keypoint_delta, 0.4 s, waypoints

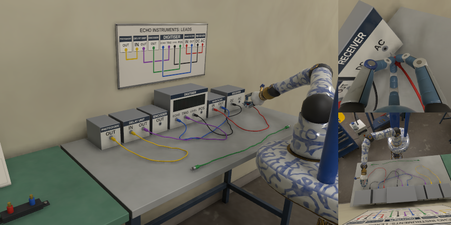R 503 521 1722, -37 54 76, 56 78 -29, 5, tips 0 -7 145, 13 4 146, -11 3 146. Base. Camera 1435, 1 33 95, 100 -2 0

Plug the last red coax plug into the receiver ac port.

R496501502499496502493490505t500508495i478495488m522494487 B500500500
